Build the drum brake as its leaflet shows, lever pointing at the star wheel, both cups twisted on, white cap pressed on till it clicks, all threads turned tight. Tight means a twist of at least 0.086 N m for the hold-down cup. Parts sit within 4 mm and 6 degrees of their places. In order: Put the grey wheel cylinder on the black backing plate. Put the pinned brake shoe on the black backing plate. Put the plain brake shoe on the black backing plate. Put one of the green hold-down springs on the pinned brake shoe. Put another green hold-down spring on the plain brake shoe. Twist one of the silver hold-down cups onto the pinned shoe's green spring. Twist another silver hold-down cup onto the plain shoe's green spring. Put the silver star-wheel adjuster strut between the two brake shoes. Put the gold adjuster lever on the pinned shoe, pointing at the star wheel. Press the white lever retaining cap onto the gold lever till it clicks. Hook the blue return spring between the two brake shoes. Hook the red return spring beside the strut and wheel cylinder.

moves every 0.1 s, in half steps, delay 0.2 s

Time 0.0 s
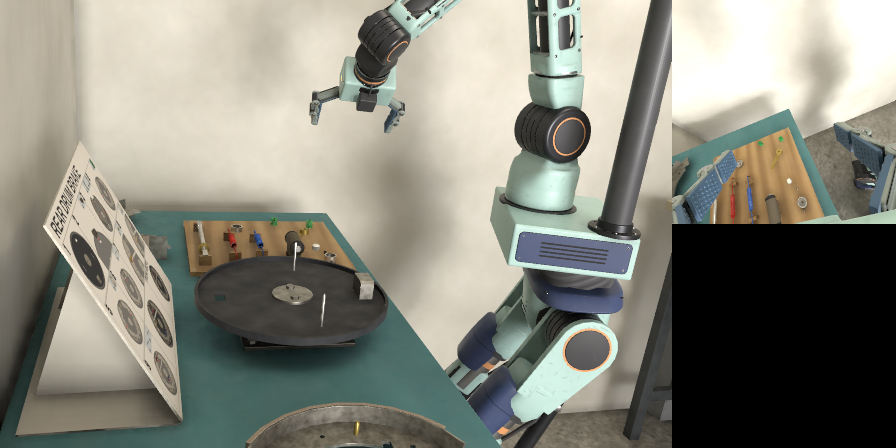C518 R515559592490566574599503510138e589461563

hold
B502502504
B509508515
B517516528
B524524541
B529529551
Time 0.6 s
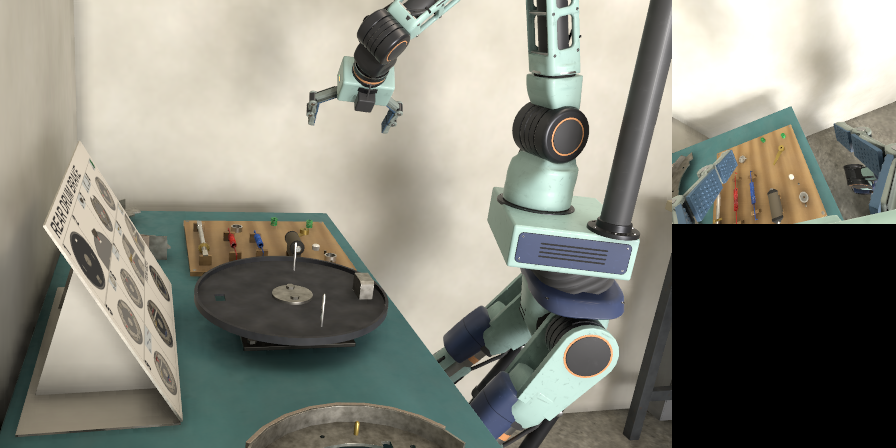C518 R512559588488566574599503513138e588461562

B533533557
B534534559
B532533557
B529529551
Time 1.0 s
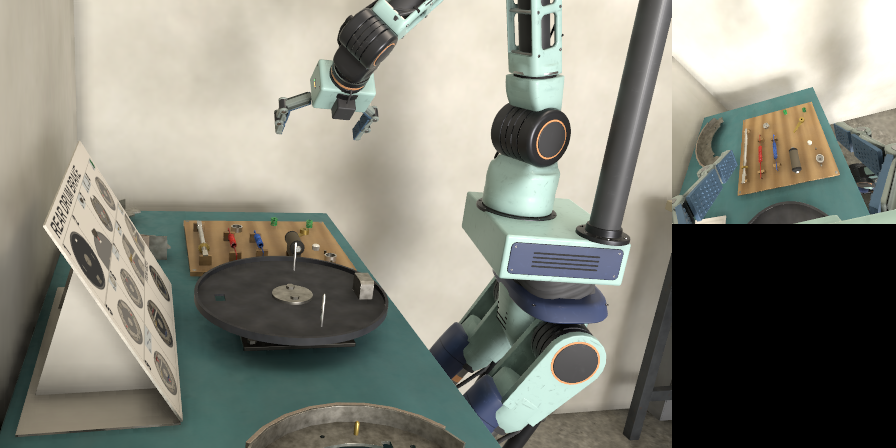C518 R498559563478566572596503526138e576461547

B524523542
B517516530
B509509516
hold
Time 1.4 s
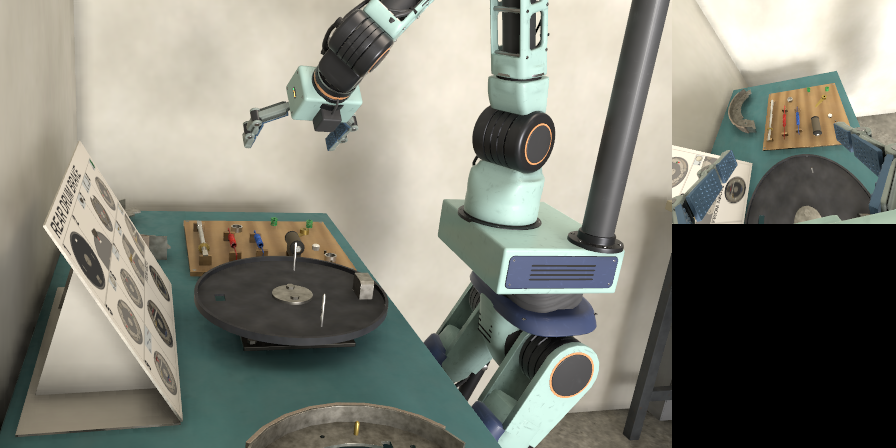C518 R486559530467566567591503542138e566461528

hold
hold
hold
hold
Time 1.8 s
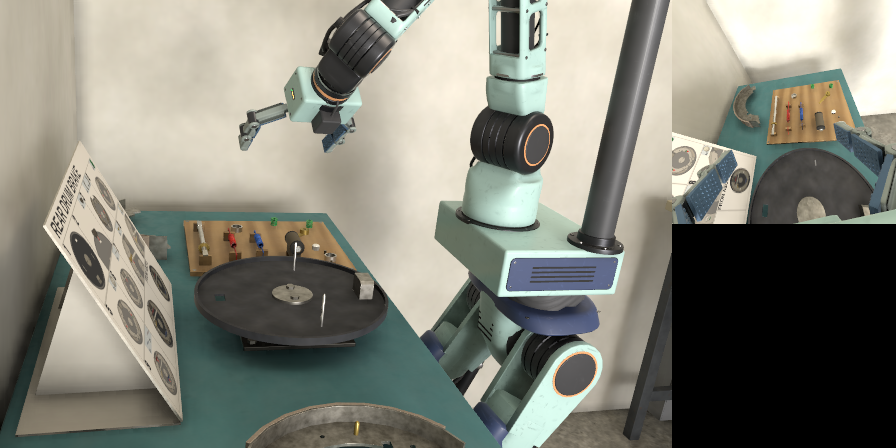C518 R485559527465566567590503543138e565461525

hold
R502504506498502497500
R505512514496506493500
R506520523492508488500
R509528530487512485500
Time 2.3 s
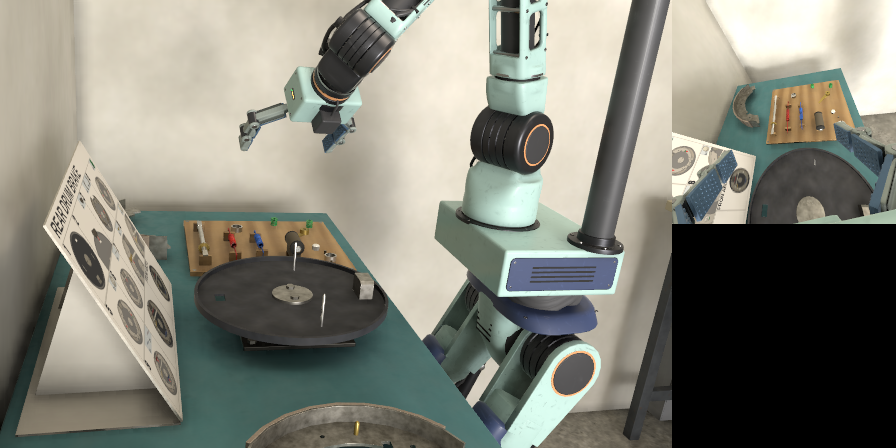C518 R485559528466567566590502543138e565461525

R512534535483516482500
R512536535478516481500
R510538537472518480500e488500525
R509538538469520482500e486500529
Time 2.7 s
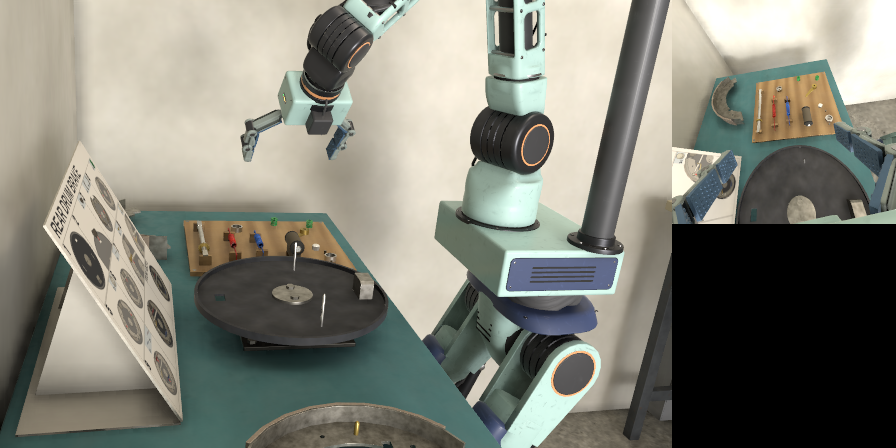C518 R487565534480575563594496535138e563461527

R504536538465520487500e489500527
R497530536463520491500e492500527
R490524536462520497500e491500530
R481520540462520504500
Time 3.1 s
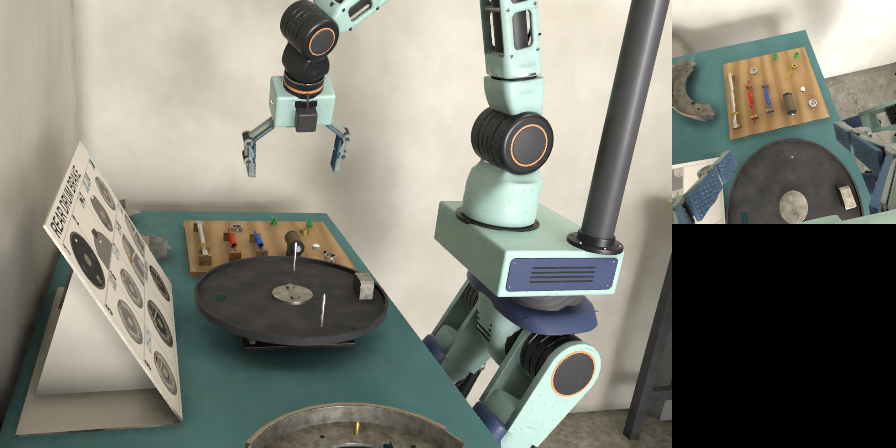C518 R489574542499589545597490522138e560462532

R474514544465520509500
R469506547470520513500
R465500552472520516500
R467494558477518520500e504500531
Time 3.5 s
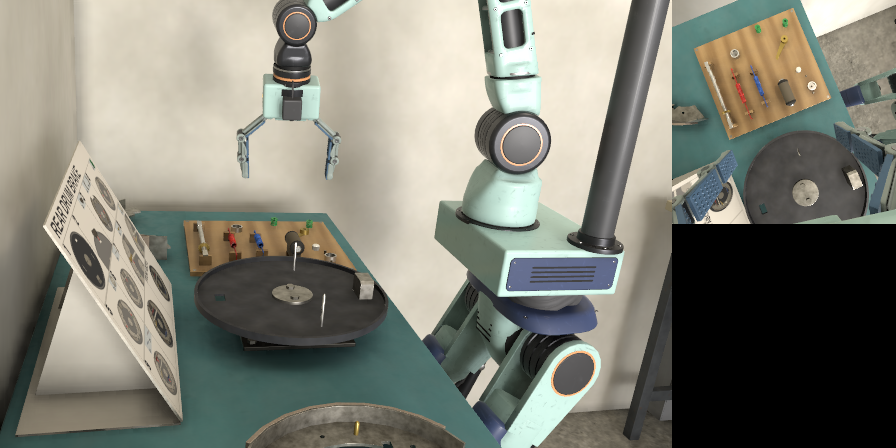C518 R486578549503598521599495511138e558462538

R470492559482518520500e506500530
R475490556488516518500e506500523
R478492549491512516500
R484492540495510513500
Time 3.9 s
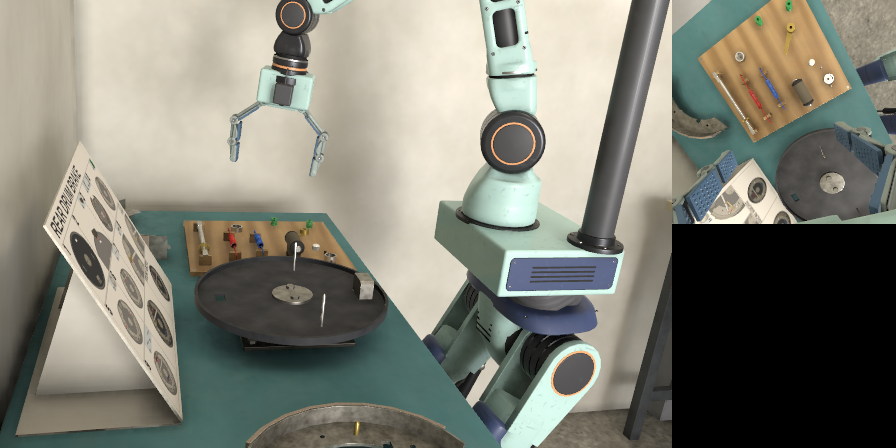C518 R478577563490600500599510494138e558462544

R489494529497508509500
R496496515
hold
hold
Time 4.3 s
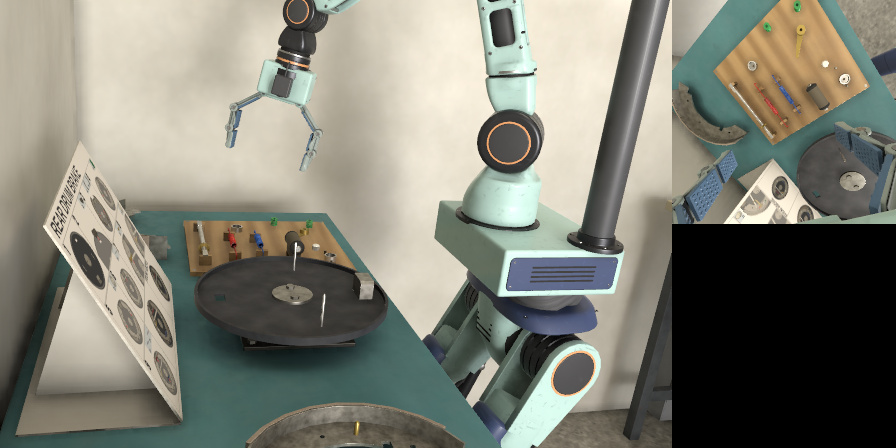C518 R475576571481598496597519485138e559462547

R517524503501492504460
R536548507503482508460
R552566509503474512460
R559576508503470512460
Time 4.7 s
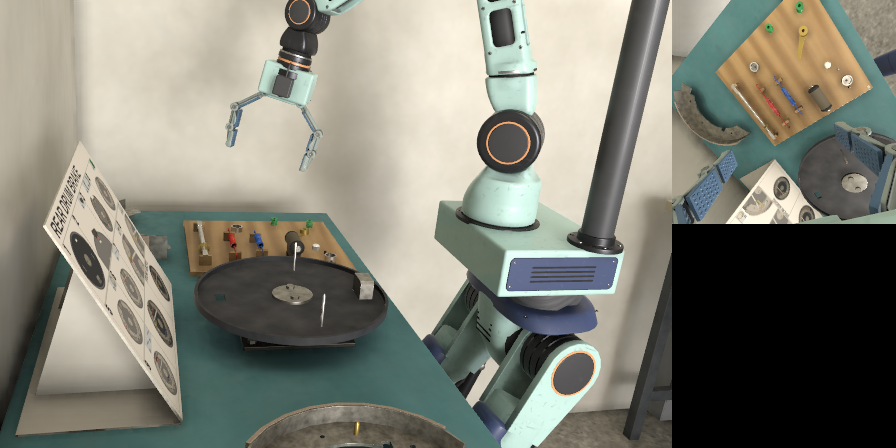C518 R476578572479598496597520487137e559462548

R562584509506470513460
R558580511506472513460
R544556509506480508460
R528530505503488505471
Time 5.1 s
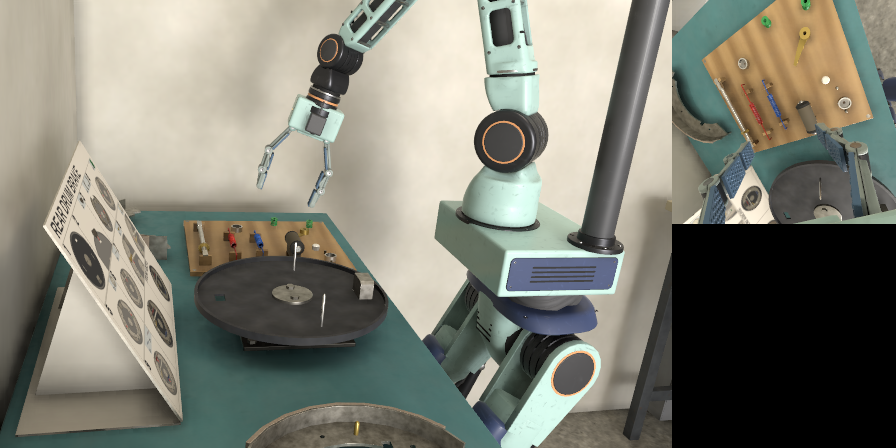C518 R488594574471595494595530508089e560462551

R519522499501490502500e506506534
R516522502501492502500e515510550
R509514503501494502500e515508540
R503504501501498502500e508504516
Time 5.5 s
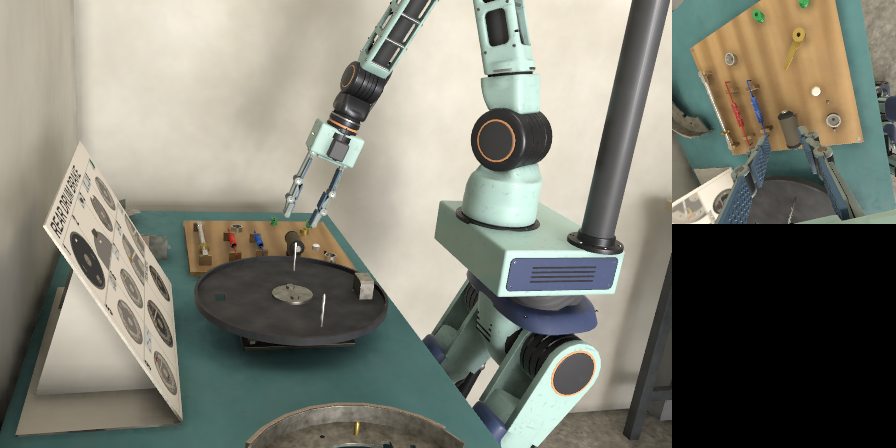C518 R495603575467594492592534520045e560463558

Re501500502
hold
R500502500
R496516498
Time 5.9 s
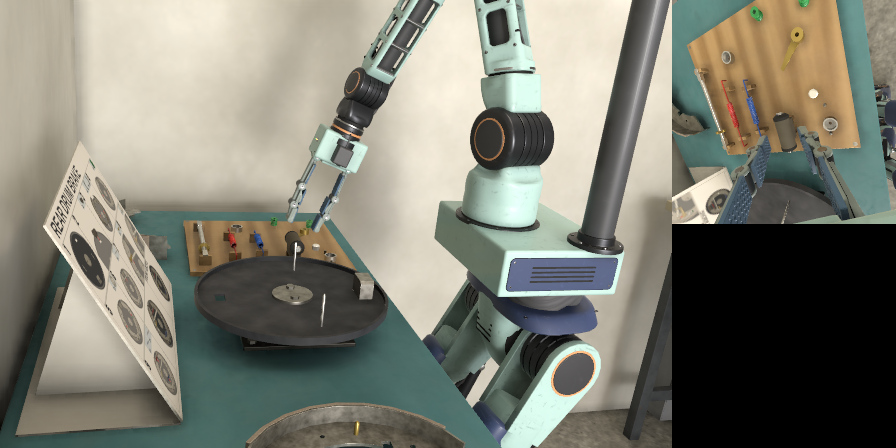C518 R496605575466594492591535522045e563464564

R490532492499500498500
R487536492e473522542
R488532496e480522542
R490528500500500500500
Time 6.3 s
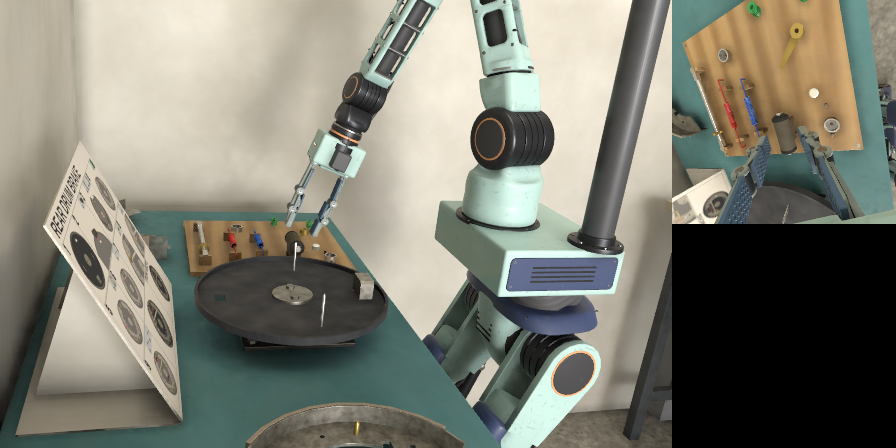C518 R496607575467594492591534522045e560466567

R492524498
R494516499
hold
hold
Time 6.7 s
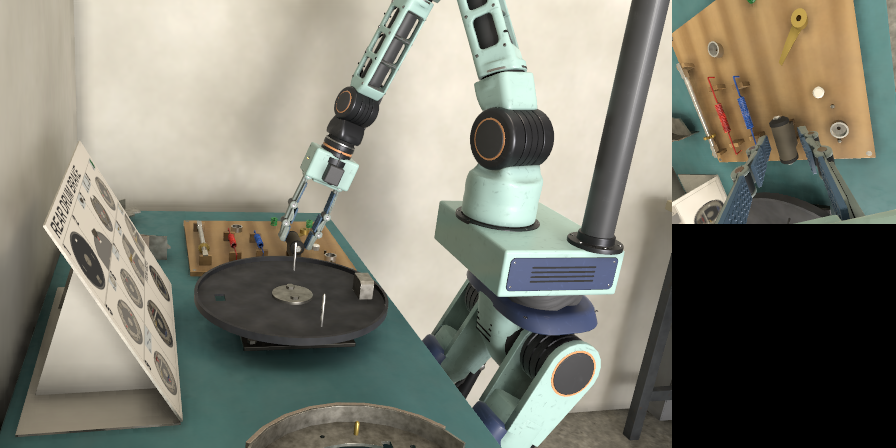C518 R493615574467594492592534522045e555470575

R501500497500500500467
hold
hold
hold
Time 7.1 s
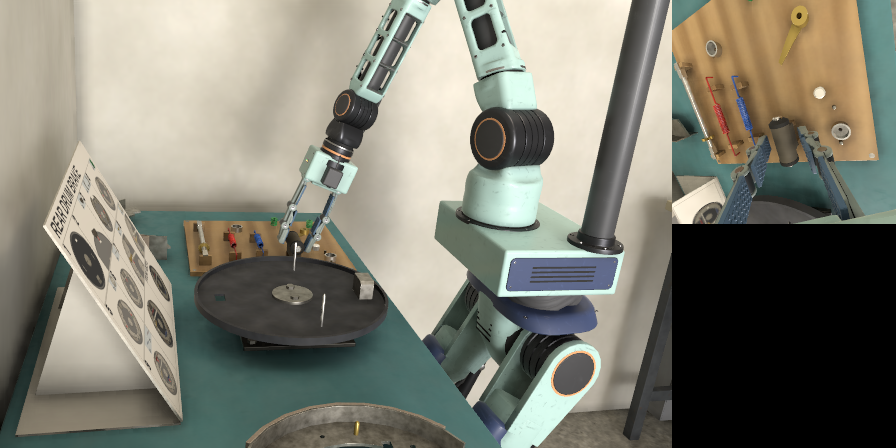C518 R493616574467594492592534522044e554471575

hold
hold
hold
hold
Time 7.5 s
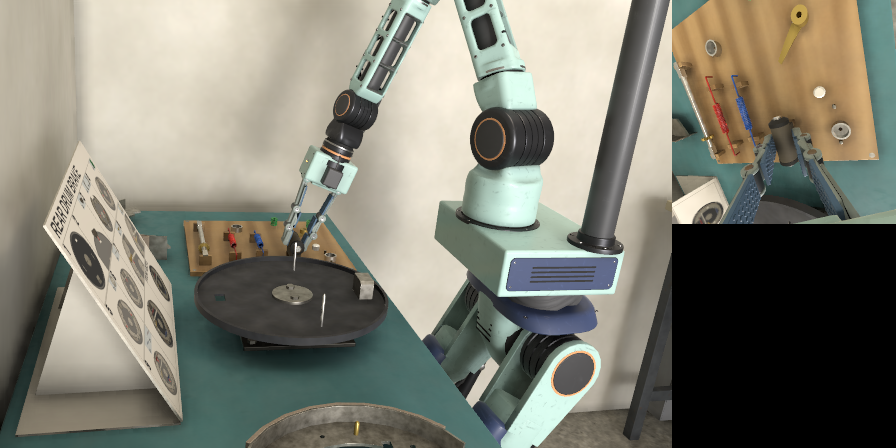C518 R493616574467594492592534522027e554471575

R498470497
R494442485e538468453
R484438455e531468438
R473448429e513474426
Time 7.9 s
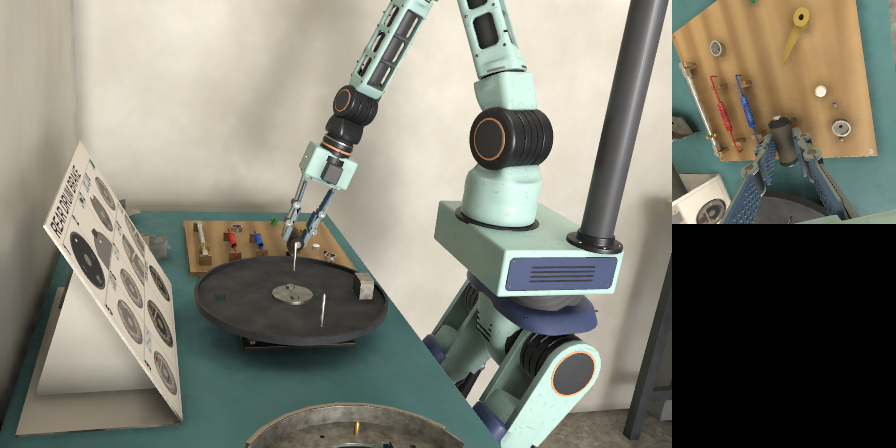C518 R492612573467594492592534522027e556470573

R466460407e498480426
R463470399e491488433
R461478396e485494442
R462484393e482498449
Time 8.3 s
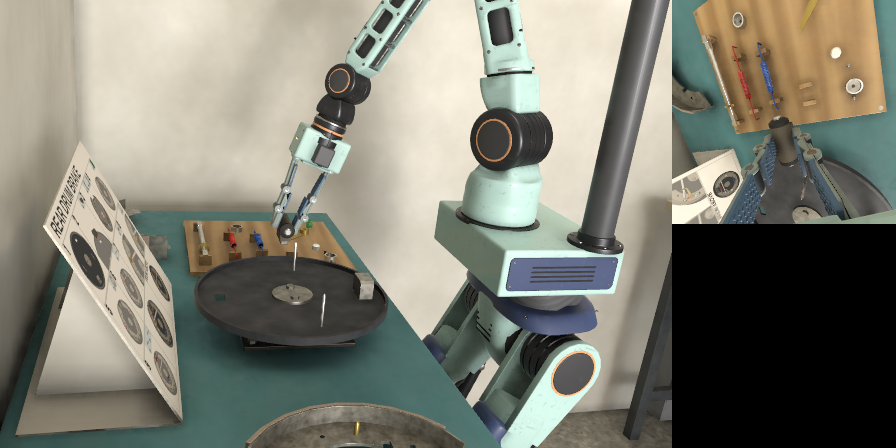C518 R487601557468594492592533522027e559463557

R460488392e476502451
R460494392497500502500e471506450
R463504392e465510449
R463508392e461516446
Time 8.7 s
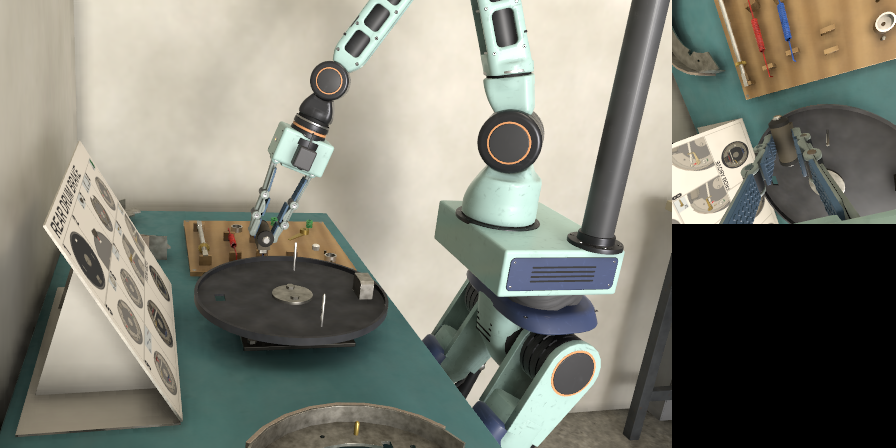C518 R479599537468594493592533522027e555463545

R464512394
R465514398
R473512417
R480506439
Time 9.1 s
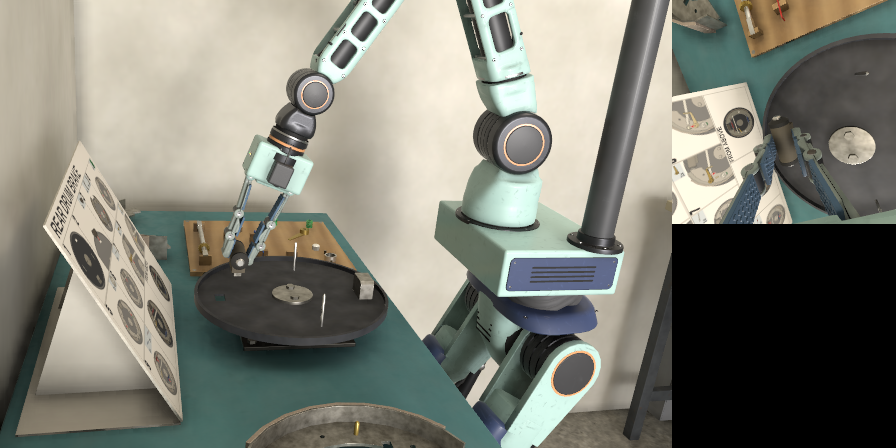C518 R470601511468594492592533522027e546466533

R490502468
hold
R500498500
hold
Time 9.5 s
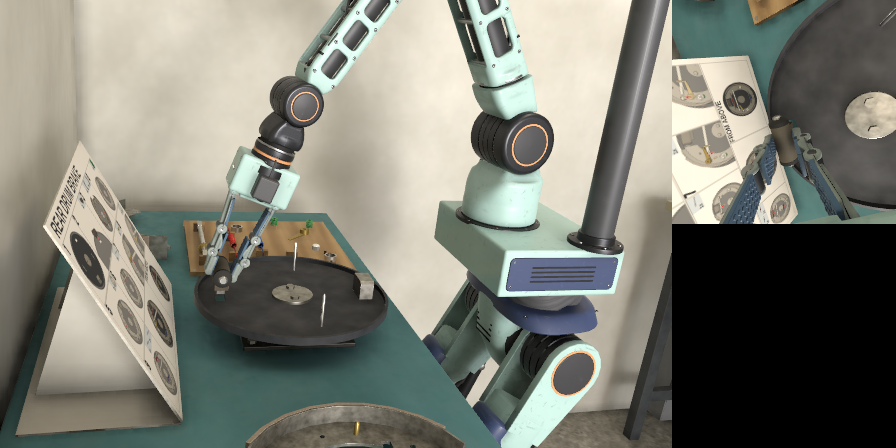C518 R466603500467594492592534522027e542469524

hold
R502498506501500502500
R502500511501502504500
R503502508
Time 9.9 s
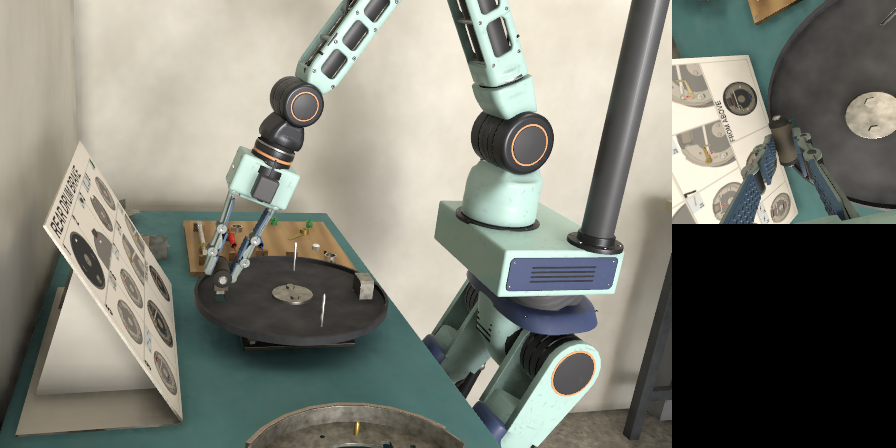C518 R466603500467594492591534522027e541469524

R501504504
R498508501
R500510500
R500512500
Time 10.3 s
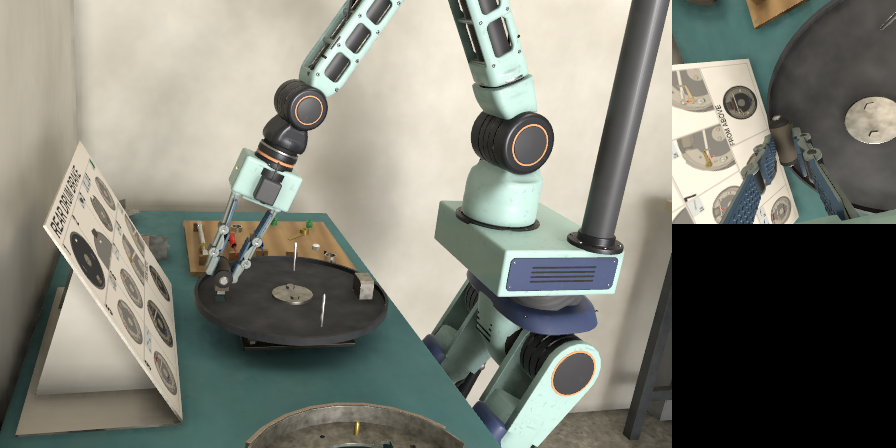C518 R466604502465593492591536521027e542469524

R500510500
R500508500
R501510502
R501508502
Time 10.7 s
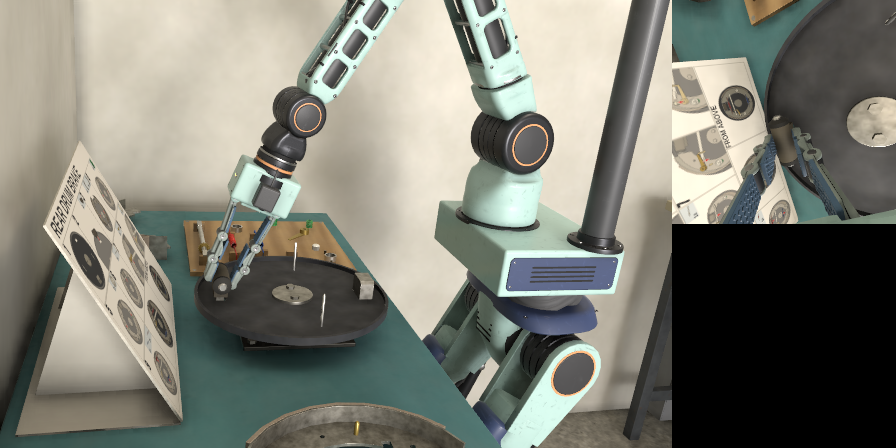C518 R466607502465593492591536521027e540470523

R501504502
hold
hold
hold
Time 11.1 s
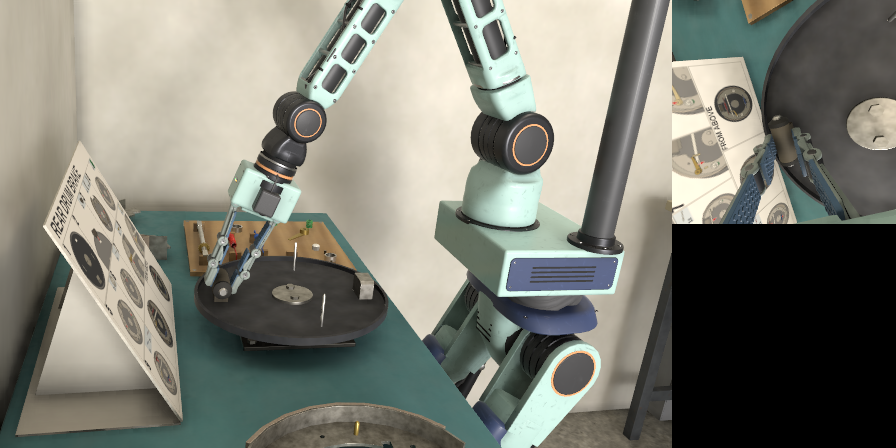C518 R466609502465593492591536521027e539471522

R499500503502500499510
hold
R500500500500500500500
hold
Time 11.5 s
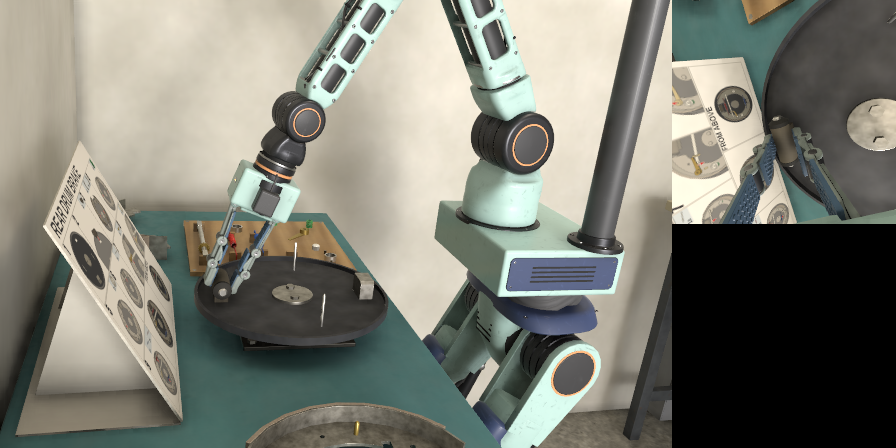C518 R466609502465594492591535521028e538471522

hold
hold
R507482503
R516466499500502500533
R530466477494514499500
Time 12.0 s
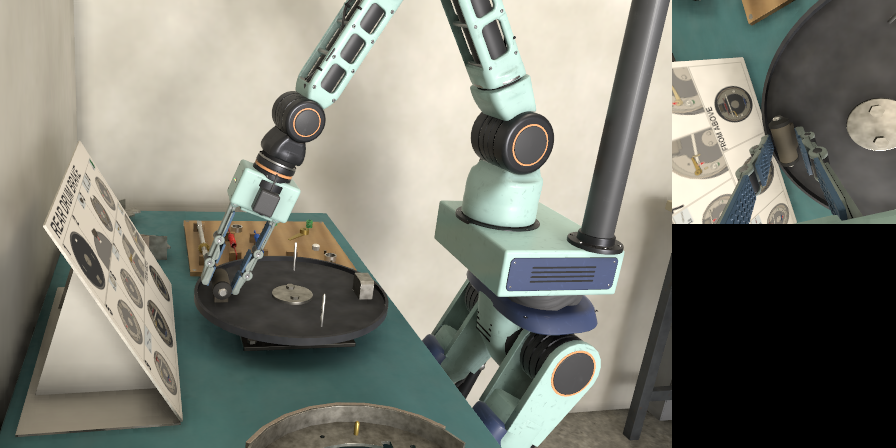C518 R466609502465594492591535521037e538471522

R541476450489530498500
R548484429485540496500
R554486415484546494500
R557490413484548494500
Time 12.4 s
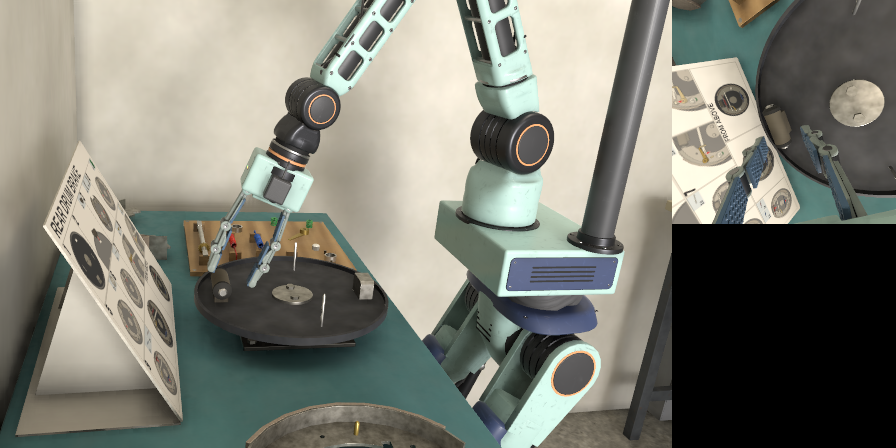C518 R472602497465593492593536509061e547467520

R559492412482548495500
R559496412481548493500
R558498410481548493500
R557502413482548495500
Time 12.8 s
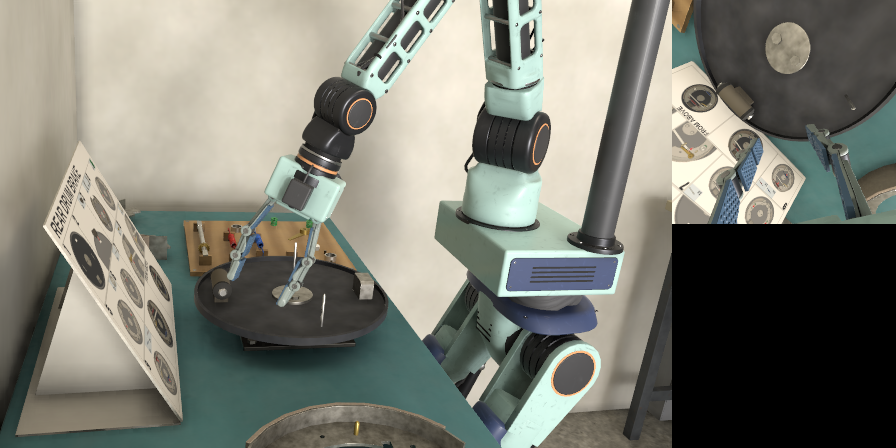C518 R484600479466594493591531472070e558467509

R558508415482548495500
R559512412482548495500e555524441
R557516413482546495500e555528441
R557520413482546495500
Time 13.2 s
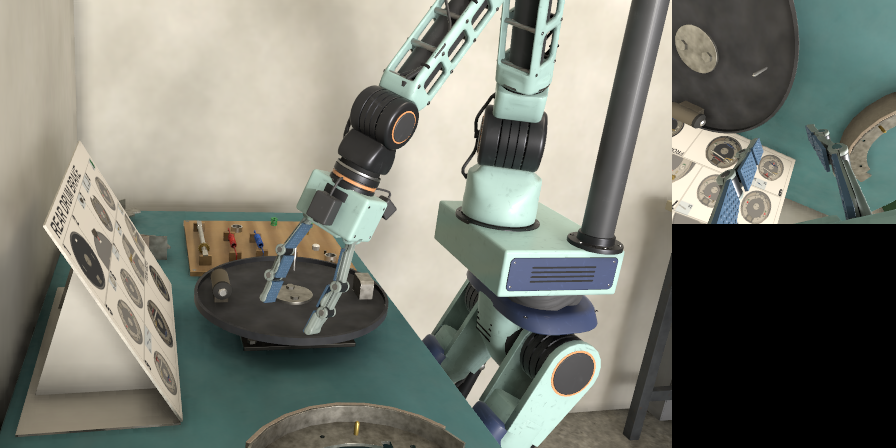C518 R496600459466594493574522437070e569469498

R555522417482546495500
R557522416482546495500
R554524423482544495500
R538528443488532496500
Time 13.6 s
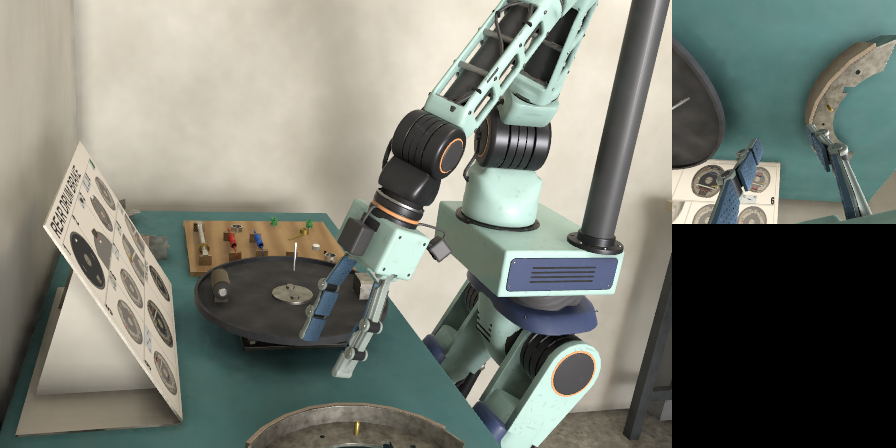C518 R508604441467594493547510412070e581477485

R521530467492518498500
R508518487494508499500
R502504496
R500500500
